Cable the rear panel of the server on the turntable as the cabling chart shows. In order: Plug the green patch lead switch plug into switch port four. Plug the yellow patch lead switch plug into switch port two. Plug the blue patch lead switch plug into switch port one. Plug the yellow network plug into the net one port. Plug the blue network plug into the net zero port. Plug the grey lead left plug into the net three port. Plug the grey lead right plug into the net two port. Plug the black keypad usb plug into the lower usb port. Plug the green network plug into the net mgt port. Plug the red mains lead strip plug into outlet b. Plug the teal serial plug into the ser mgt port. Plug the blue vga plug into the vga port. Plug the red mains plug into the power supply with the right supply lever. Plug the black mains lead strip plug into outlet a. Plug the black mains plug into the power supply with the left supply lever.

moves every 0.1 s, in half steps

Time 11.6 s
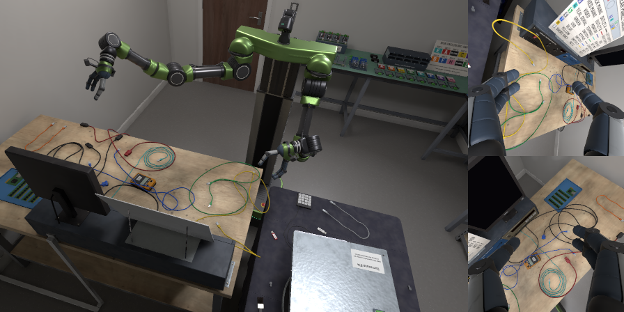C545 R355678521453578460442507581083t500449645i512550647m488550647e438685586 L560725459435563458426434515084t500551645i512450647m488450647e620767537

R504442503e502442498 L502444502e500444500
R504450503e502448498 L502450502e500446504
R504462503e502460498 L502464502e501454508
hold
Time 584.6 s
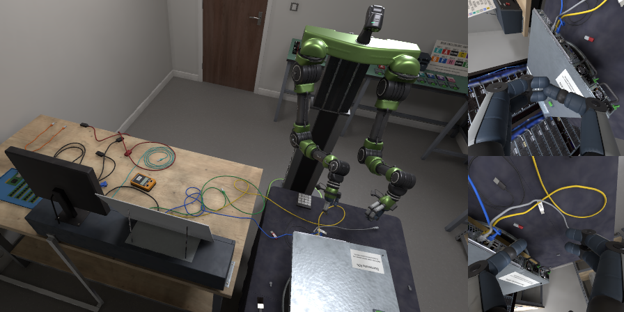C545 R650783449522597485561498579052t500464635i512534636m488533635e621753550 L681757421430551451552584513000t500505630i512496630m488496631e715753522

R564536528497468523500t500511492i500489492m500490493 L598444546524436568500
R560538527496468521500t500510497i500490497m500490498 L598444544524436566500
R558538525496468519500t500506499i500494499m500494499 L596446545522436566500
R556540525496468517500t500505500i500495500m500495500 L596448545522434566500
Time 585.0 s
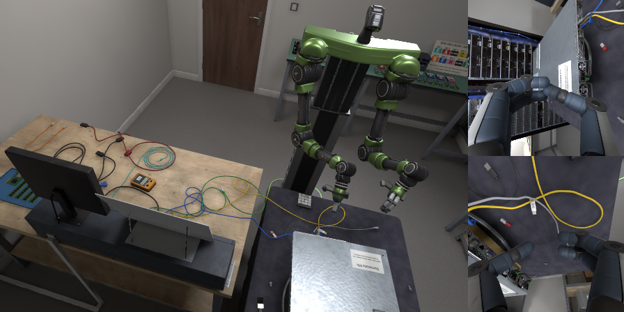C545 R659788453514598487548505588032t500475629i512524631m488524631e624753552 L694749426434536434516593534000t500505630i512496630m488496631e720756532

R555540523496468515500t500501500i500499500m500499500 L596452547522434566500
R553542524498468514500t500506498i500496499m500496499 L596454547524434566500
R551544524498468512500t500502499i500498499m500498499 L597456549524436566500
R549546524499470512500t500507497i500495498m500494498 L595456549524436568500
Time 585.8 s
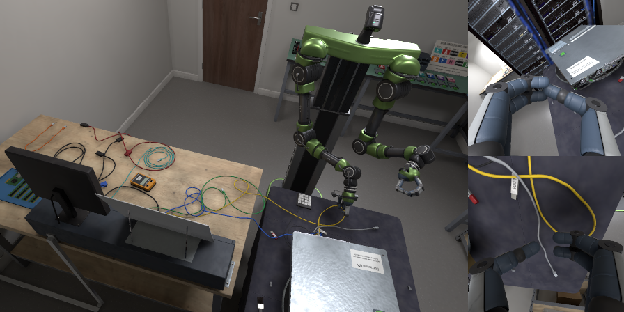C545 R676803460503599489512511599020t500481628i512518630m488518630e627753555 L728735441477523405424557532000t500505630i512496630m488496631e719758551

R547548524503470506500 L595462555521438570500
R550548526505468505500i500501501 L598462556519438570500
R549546524505468505500 L602460556517438568500
R547544524506470503500 L603460554514438563500
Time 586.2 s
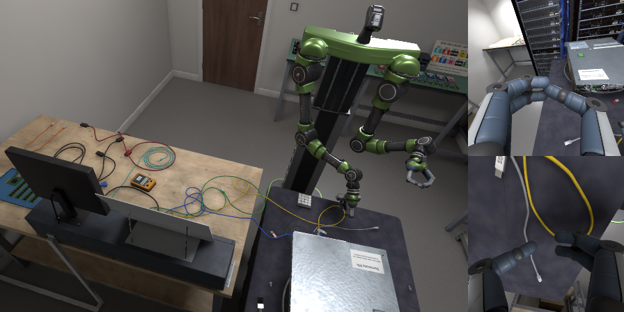C545 R684811464501600492495508600024t500479629i512520631m488520630e630753555 L745729449500528404402521507000t500505630i512496630m488496631e716758556

R543540523508472503500 L599462548511440555500
R530528518506480501500 L573470535507456539500
R520516512 L547480524
hold
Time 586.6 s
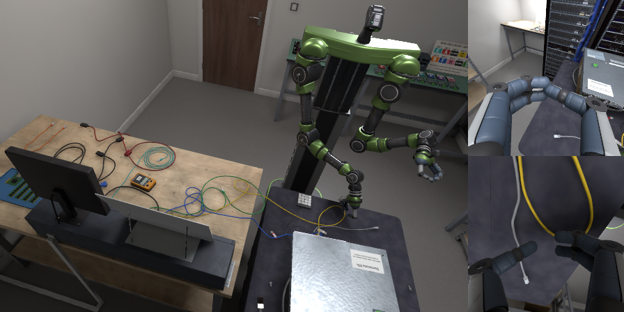C545 R689816466501600495484505599024t500479629i512520631m488520630e632752554 L756725455514534407401501485000t500505630i512496630m488496631e716758556

hold
L500496504500498500500
hold
L498498502
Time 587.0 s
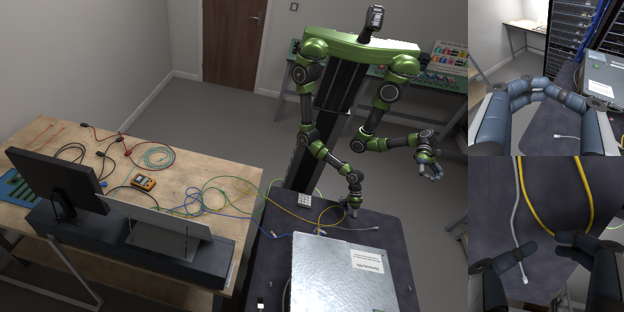C545 R689816466501600495484505599024t500479629i512520631m488520630e632752554 L757724455515534407401500484000t500505630i512496630m488496631e716758556

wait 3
R496498502
L497498504
hold
hold
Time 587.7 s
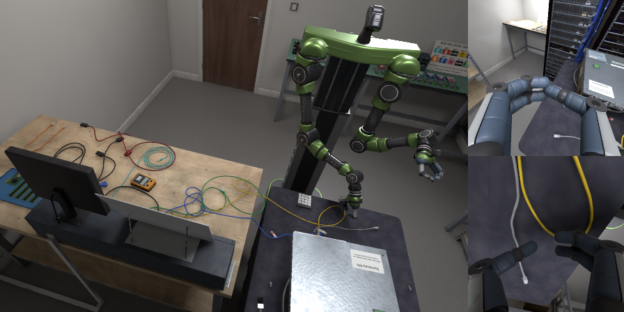C545 R689816466501600495484505599024t500479629i512520631m488520630e632752554 L757725455515534407401500484000t500505630i512496630m488496631e716758556

hold
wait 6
B500503500
B500511500
B500524500
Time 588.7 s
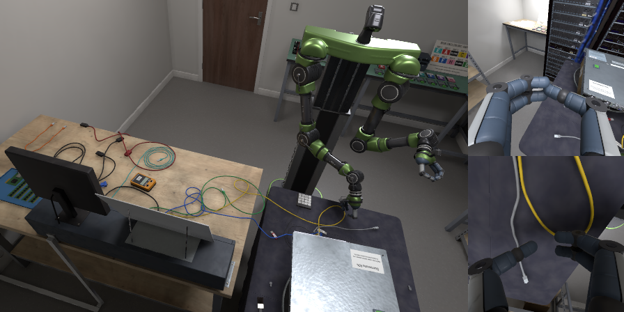C545 R690816466501600495484505599024t500479629i512520631m488520630e634752553 L758724455515534407401500484000t500505630i512496630m488496631e718758556

R504500501 B500536500
L512504499 B500546499
B501552499
B501555500
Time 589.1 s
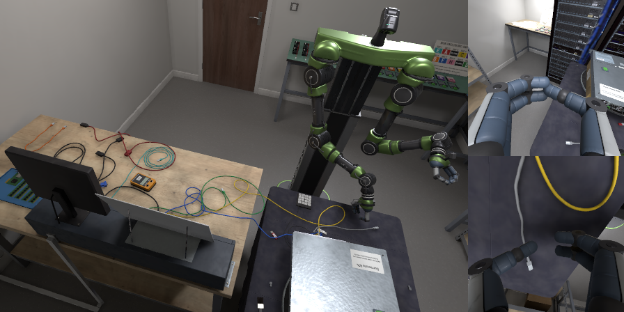C545 R708816462501600495484505599024t500479629i512520631m488520630e651752549 L776725450515534407401500484000t500505630i512496630m488496631e735758551

B500555500
B500552499
B501545499
B501536500
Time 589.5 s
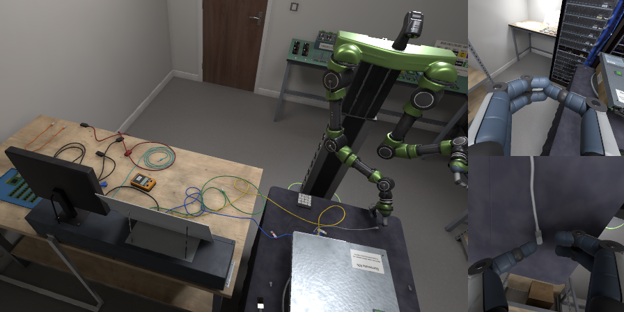C545 R730816456501600495484505599024t500479629i512520631m488520630e672752544 L798725444515534407401500484000t500505630i512496630m488496631e757758546

B500525500
B500512500
hold
hold
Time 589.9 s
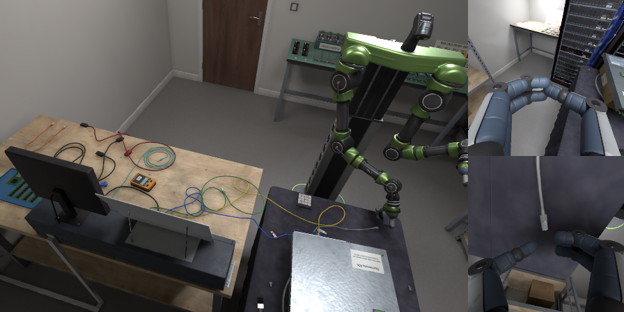C545 R736816454501600495484505599024t500479629i512520631m488520630e679752542 L804725442515534407401500484000t500505630i512496630m488496631e763758544

hold
hold
hold
hold
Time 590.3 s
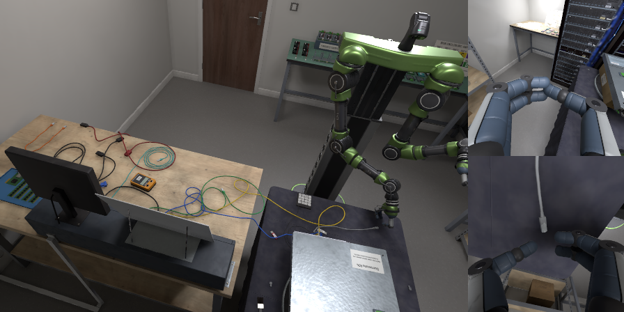C545 R736816454501600495484505599024t500479629i512520631m488520630e679752542 L804725443515534407401500484000t500505630i512496630m488496631e763758544

hold
hold
hold
hold
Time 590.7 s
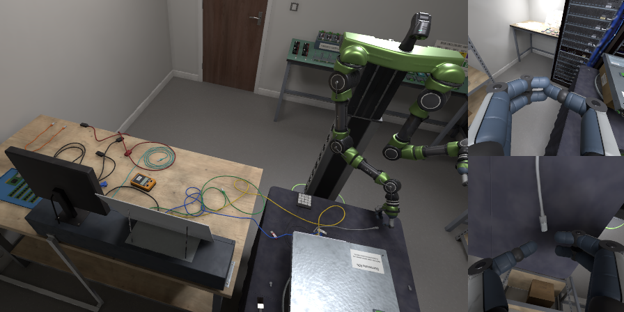C545 R736816454501600495484505599024t500479629i512520631m488520630e679752542 L804725443515534407401500484000t500505630i512496630m488496631e763758544

hold
hold
hold
hold
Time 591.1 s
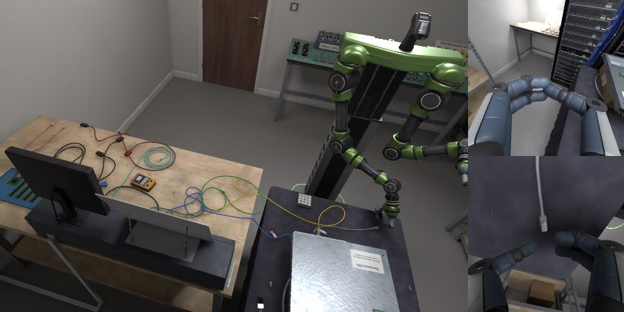C545 R736816454501600495484505599024t500479629i512520631m488520630e679752542 L804725443515534407401500484000t500505630i512496630m488496631e763758544

hold
hold
hold
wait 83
R494518499
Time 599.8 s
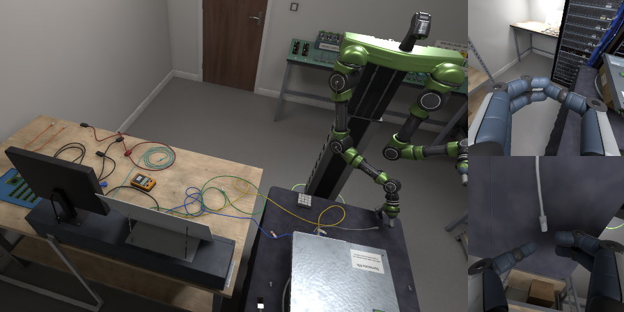C545 R736816454501600495484505599024t500479629i512520631m488520630e679752542 L804725443515534407401500484000t500505630i512496630m488496631e763758544

R489540495
R487556492500498500500
R487558490
R491544493
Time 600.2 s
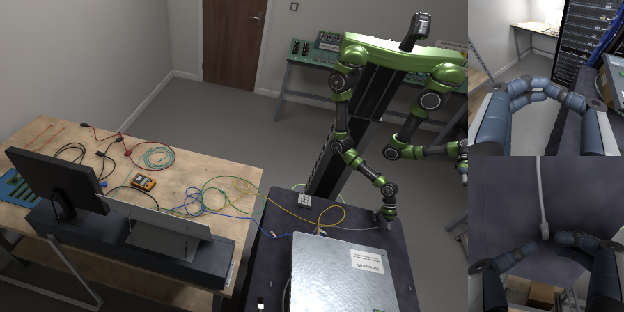C545 R734823453501600495484505599024t500479629i512520631m488520630e679751540 L804725443515534407401500484000t500505630i512496630m488496631e763758544

R494524497
hold
hold
hold
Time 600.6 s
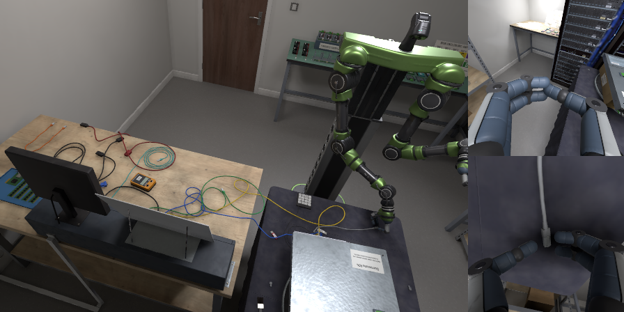C545 R734826452501600495484505599024t500479629i512520631m488520630e680751540 L804725443515534407401500484000t500505630i512496630m488496631e763758544

hold
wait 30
R500506502
R500514502
R500520500
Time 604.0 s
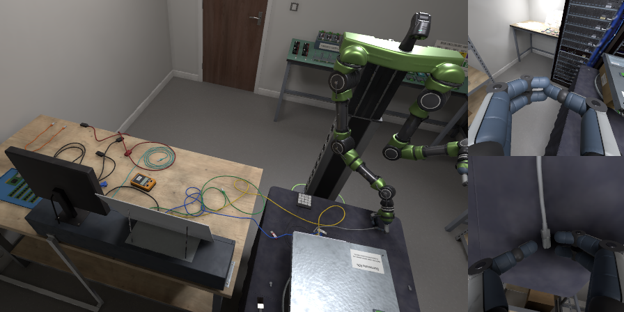C545 R734828452501600495484505599024t500479629i512520631m488520630e680751539 L804725443515534407401500484000t500505630i512496630m488496631e763758544

R500522500
R500520502
R498514502
R498508502
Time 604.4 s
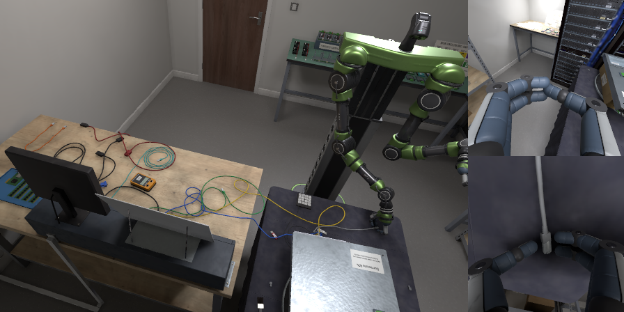C545 R734831452501600495484505599024t500479629i512520630m488520630e681750538 L804725443515534407401500484000t500505630i512496630m488496631e763758544

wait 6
Rm500500501
hold
Rt500502501i500498501m500498501
Rt500505500i500495500m500495500
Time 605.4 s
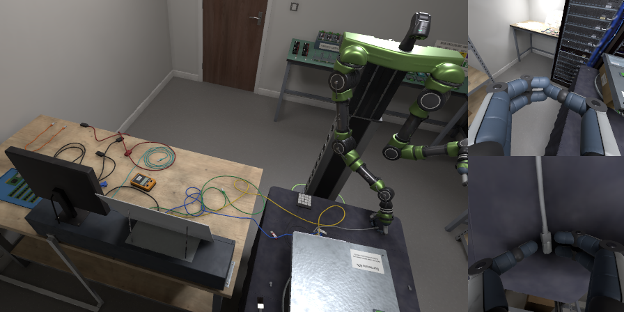C545 R734831452501600495484505599023t500479629i512520630m488520630e681750538 L804725443515534407401500484000t500505630i512496630m488496631e763758544

hold
Rt500505500i500495500m500495500
Rt500505500i500495500m500495500
Rt500505500m500495500
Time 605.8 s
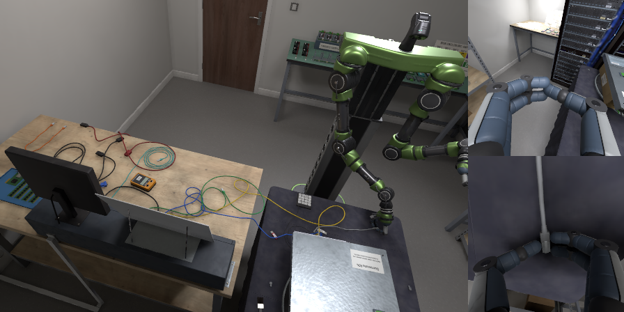C545 R734831452501600495484505598011t500485629i512514630m488514630e681750538 L804725443515534407401500484000t500505630i512496630m488496631e763758544

Rt500499500i500501500m500495500
Rt500503498i500498499m500498499
Rt500508495i500493497m500495497
Rt500513492i500490495m500493495
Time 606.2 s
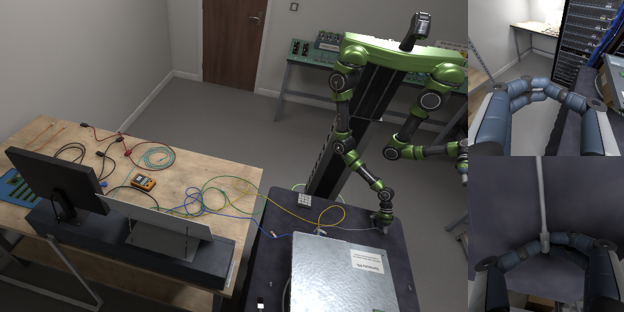C545 R734831452501600495484505598008t500487628i512513630m488511630e681750538 L804725443515534407401500484000t500505630i512496630m488496631e763758544

Ri500490495m500492495
hold
Rm500492496
hold
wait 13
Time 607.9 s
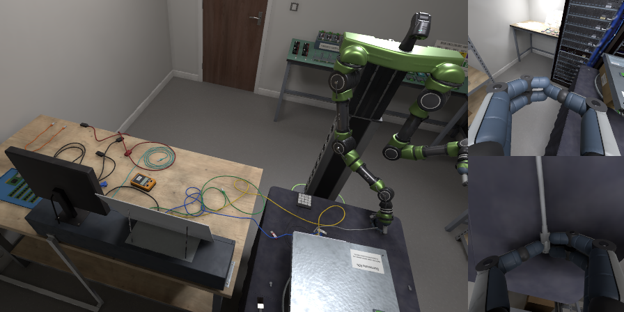C545 R734831452501600495484505599006t500488628i512512629m488511629e681750538 L804725443515534407401500484000t500505630i512496630m488496631e763758544

hold
hold
hold
hold
hold
hold
hold
hold
hold
hold
hold
hold
hold
hold
hold
hold
hold
hold
hold
hold
hold
hold
hold
hold
Rt500510495i500490495
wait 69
Rt500510495i500489494m500491495
hold
hold
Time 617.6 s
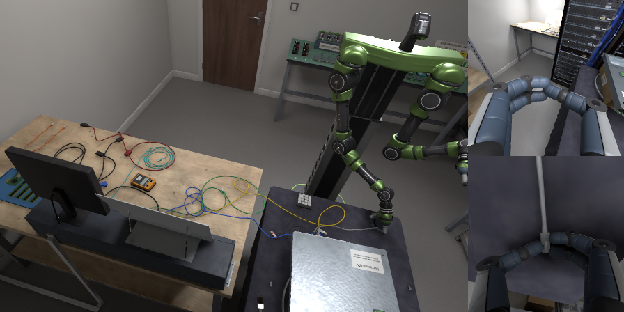C545 R734831452501600495484505599006t500488628i512512629m488511629e681750538 L804725443515534407401500484000t500505630i512496630m488496631e763758544

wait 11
Lm500501500
Lt500505506i500496504m500496504
Lt500526517i500476517m500476516
Lt500547520i500455519m500453519
Lt500555510i500446513m500446512
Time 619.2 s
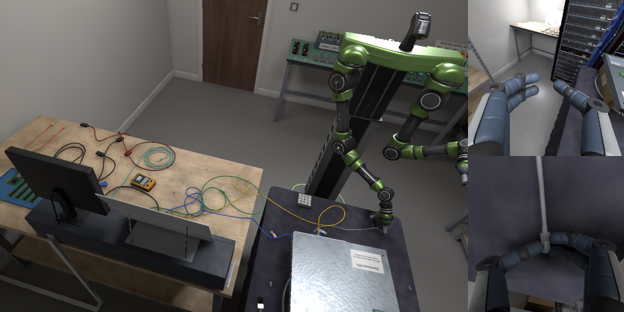C545 R734831452501600495484505599006t500488628i512512629m488511629e681750538 L804725443515534407401500484039t500529647i512474647m488473647e763758544

Lt500545499i500458502m500460502
Li500476497m500477497
Li500485496m500486496
Lt500504498i500491497m500491497
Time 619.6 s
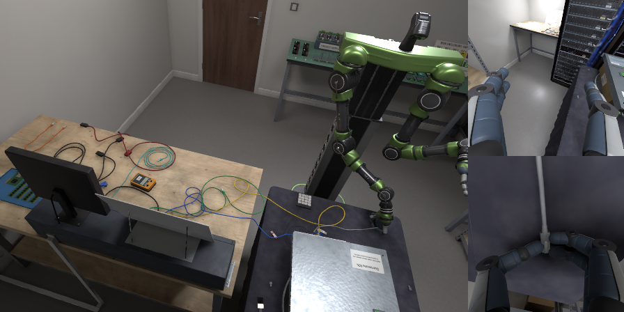C545 R734831452501600495484505599006t500488628i512512629m488511629e681750538 L804725443515534407401500484125t500573646i512431648m488431648e763758544

R498498502 Lt500498499i500499498m500499498
R486480498 Lt500489499i500510499m500510499
R469456494 Lt500489500i500511500m500511500
R450426488t500507497i500492496m500494497 Lt500489500i500511500m500511500
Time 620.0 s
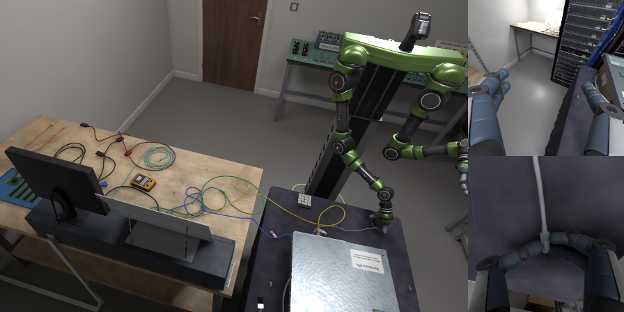C545 R732829452501600495484505599006t500488629i512512629m488510629e679751539 L804725443515534407401500484111t500565646i512437647m488437647e763758544

R436406486t500506497m500495497 Lt500489500i500511500m500511500
R427394483t500507497 L494500503t500489500i500511500m500511500
R423388481498502500500t500509495i500491495m500493496 L490504501t500489500i500511500m500511500
R417386480494510501500t500511494i500490495 L473516495497510492500t500489500i500511500m500511500
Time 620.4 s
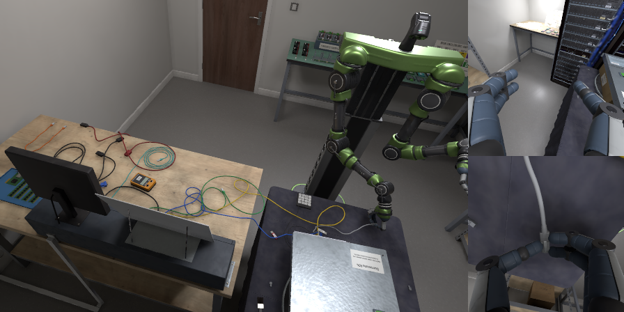C545 R722814449501600495484506599007t500487629i512512629m488510629e673753543 L803725443515534407401500484085t500552646i512450647m488450647e763758544

R410386477490522501500t500511493i500490494m500492495 L452528488492522483500t500489500i500511500m500511500
R405394478482540500500t500512493 L419548478482538470500t500489500i500511500m500511500
R403404478474554499500m500492496 L387562470473552459500t500489500i500511500m500512500
R403414478468566498500 L363572467464562450500t500488500i500512500m500512500
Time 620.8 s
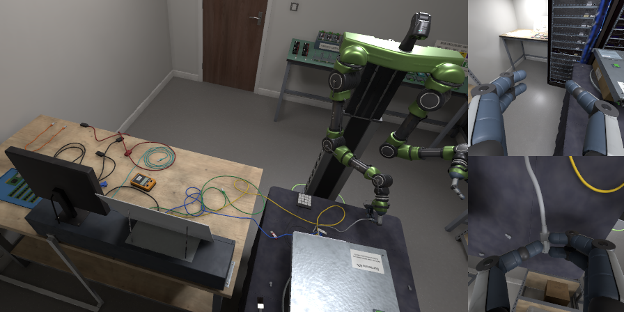C545 R708797445500599486501514599006t500488629i512512629m488510629e669755546 L793731439504526403401513500058t500538646i512463647m488463647e759758549

R404420476465570494500 L349574466457566447500t500488500i500512500m500512500
R406424471465572492500 L343572467449566448500m500508500
R405426467464572488500 L339568470445564448500t500494499i500505499m500505499
R405430465464570486500 L337564472439562449500i500503500m500503500
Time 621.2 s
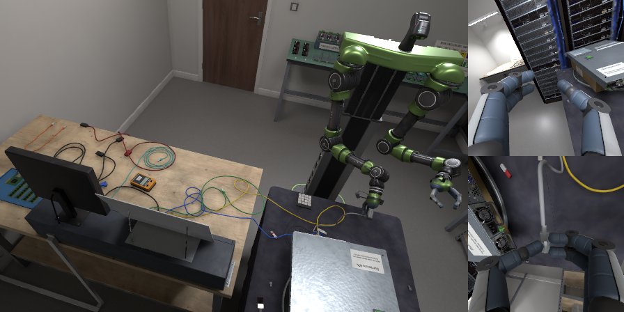C545 R693785440496595469538530587006t500488629i512512629m488510629e667756549 L769742433474504404414543525035t500526646i512474647m488474647e758757554

R405436463466570486500 L336560474435560448500t500495499i500505499m500504499
R407442463466568486500 L334556478433558448500t500488496i500510497m500510497
R407444461468566484500 L332554478431554448500t500498500i500502500m500502500
R409450461468562484500 L332552480429552448500t500493498i500506499m500506499
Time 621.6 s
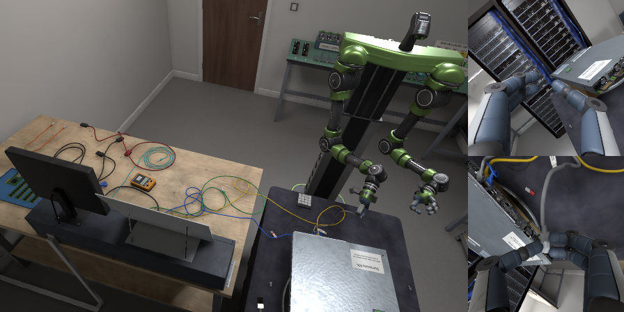C545 R678775433490589455569539561006t500488629i512512629m488510629e666755547 L742751429444484419439574527020t500518643i512481645m488481645e762758552

R408454459468560484500 L331550483427548447500t500505502i500497501m500497501
R410460459470558484500 L329548485427546447500
R410462459470556484500 L327544487425544445500
R411466461470554482500 L327542487423540445500m500498501
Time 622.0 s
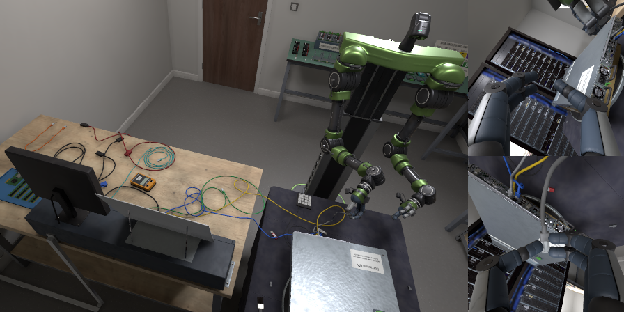C545 R664768426482582445588539529006t500488629i512512629m488510629e666754541 L715759426420476444468595505026t500522645i512479646m488479646e765758543

R411468461470550482500 L325538489421538447500
R411470461468548484500 L324532494421536447500
R413472462468544484500 L322526496419532448500
R415472464464542484500 L325518500415528448500
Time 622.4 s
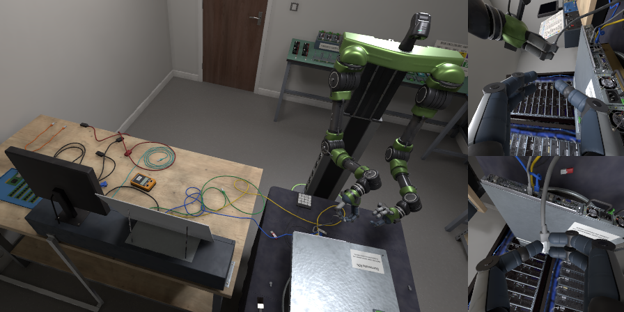C545 R650764419474574438595532498006t500488629i512512629m488510629e664752535 L688765425406483471493594468028t500523645i512478646m488478647e762758531

R419472466464538484500t500511494i500490496m500493497 L329510503415524452500
R434478474468528488500t500508496i500492497m500495498 L343502503431518462500
R453482482477518493500 L359498501450512474500
R473490491i500492496 L385494498472506485500
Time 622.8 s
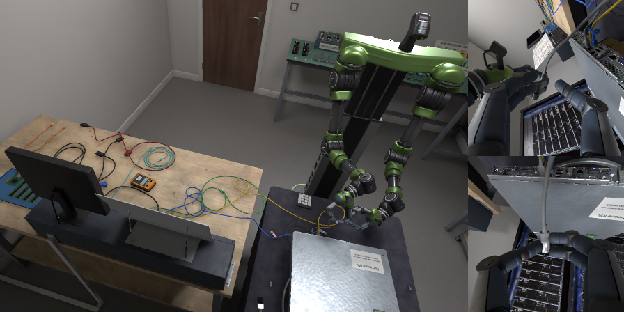C545 R638760414468565431595522477007t500487629i512512630m488511630e662751531 L662767425401497487506575434028t500523645i512478646m488478647e755756522

L411494497
R496496500498502500500 L443494497
hold
hold
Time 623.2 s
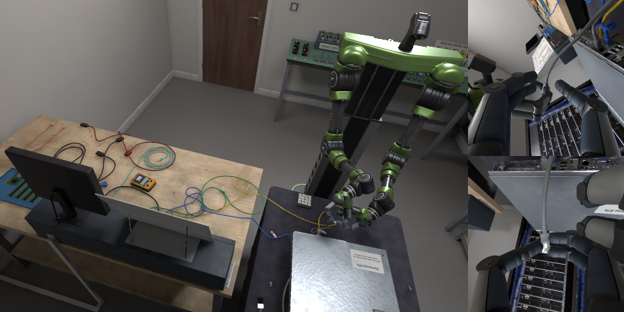C545 R637759413467563430594521475007t500487629i512512630m488511630e662750531 L651767425401499488507571430028t500523645i512478646m488478647e750754518

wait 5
R502498502 L502498502
hold
hold
L488502499484494502500
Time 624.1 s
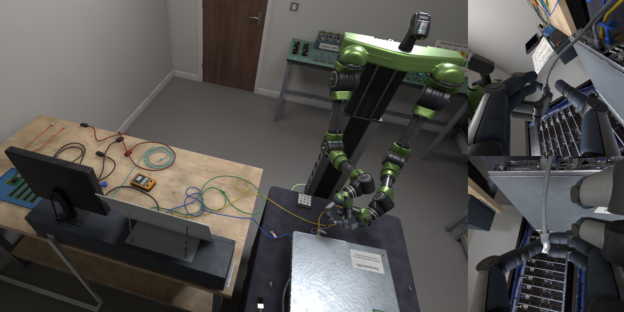C545 R637759413467563430594521474007t500487629i512512630m488511630e662750531 L651767425401499488508571430028t500523645i512478646m488478647e750754518

L471504495470490504500
L459508495460486503500
L455506495458484503500
L461504497468488504500
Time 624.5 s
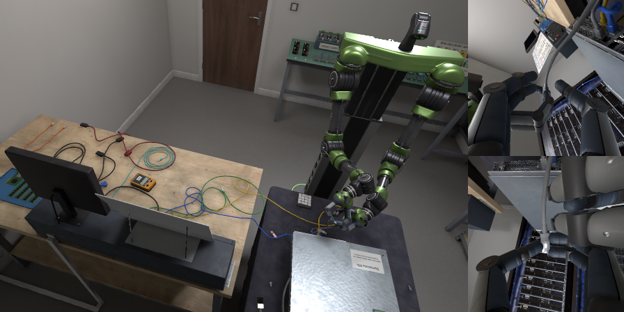C545 R637759413467563430594521474007t500487629i512512630m488511630e662750531 L646768423402495483511558419028t500523645i512478646m488478647e748754518

L470500500
L476498499
L480496498
L482496498
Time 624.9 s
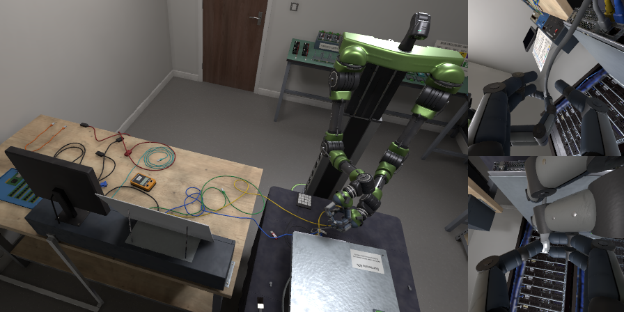C545 R637759413467563430594521474007t500487629i512512630m488511630e662750531 L641768423402492480513551415028t500523645i512478646m488478647e745753517

L488496498
L492498501
hold
hold
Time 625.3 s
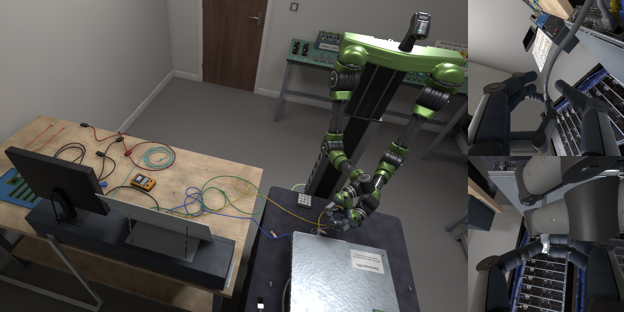C545 R637759413467563430594521474007t500487629i512512630m488511630e662750531 L639768422402492480513551415028t500523645i512478646m488478647e744752516

L500498502
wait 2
Lt500496500i500504500m500505500
hold
Rt500509495 Lt500496500m500505500
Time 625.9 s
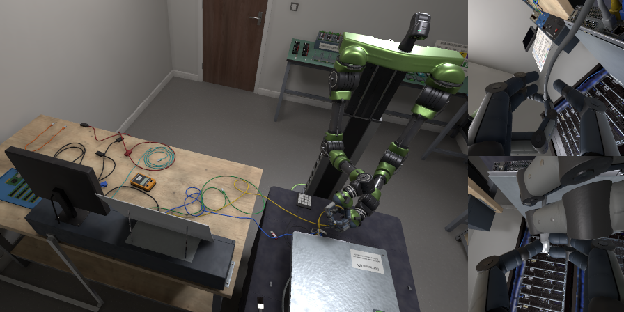C545 R637759413467563430594521474007t500487629i512512630m488511630e662750531 L639768422402492480513551415021t500520645i512481646m488481647e744752516

Lt500496500i500504500m500505500
Lt500496500m500505500
Lt500496500i500504500m500505500
Lt500496500i500504500m500505500
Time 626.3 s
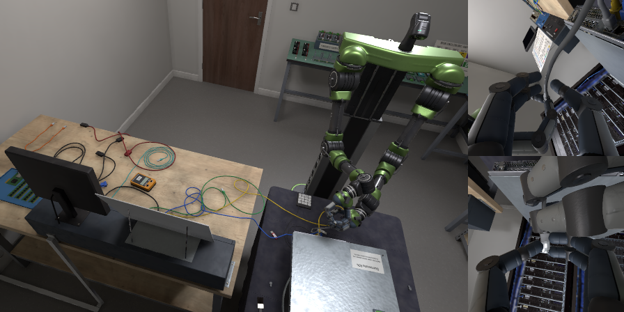C545 R637759413467563430594521474007t500487629i512512630m488511630e662750531 L639768422402492480513551415012t500515645i512485646m488487647e744752516

Lt500496500i500504500m500505500
Rm500496499 Lt500496501i500504501m500505500
Lt500496500i500504500m500506499
Lt500495500i500505500m500506500
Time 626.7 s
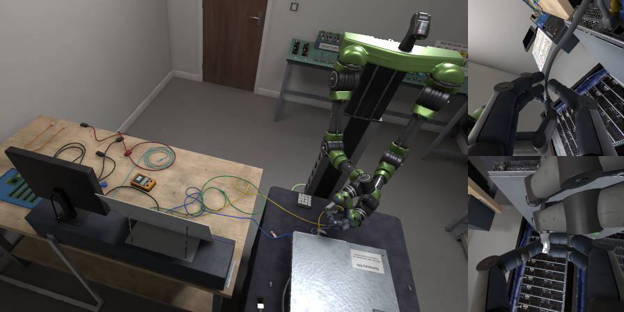C545 R637759413467563430594521474007t500488629i512512630m488511630e662750531 L639768422402492480513551415003t500511646i512490647m488491647e744752516

Lt500494500i500505500m500506500
Li500505500m500507499
Lt500498499i500506500m500503499
Li500507499
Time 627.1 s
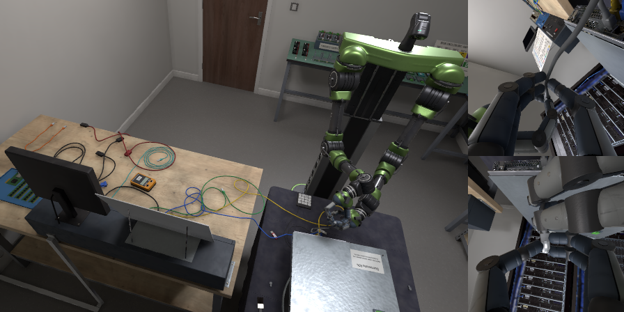C545 R637759413467563430594521475007t500488629i512512630m488511630e662750531 L639768422402492480513551415001t500511647i512493648m488492648e744752516

Li500508499
Lt500487495i500507496m500510496
Lt500479491i500512493m500516493
Lt500474486i500517490m500521490
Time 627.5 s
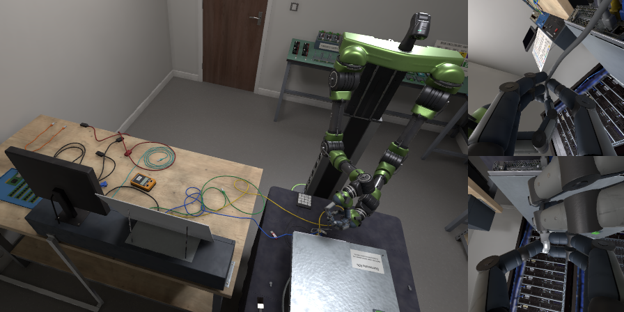C545 R637759413467563430594521475007t500488629i512512630m488511630e662750531 L639768422402492480513551415000t500509647i512493647m488493648e744752516

hold
Lm500520490
hold
hold
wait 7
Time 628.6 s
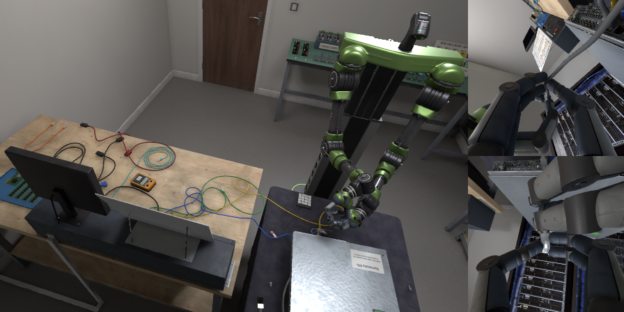C545 R637759413467563430594521474007t500488629i512512630m488511630e662750531 L639767422402492480513551415000t500508646i512494647m488494647e744752516

L500500502
L500502504
hold
Rt500510494i500491495m500494497 L500502504
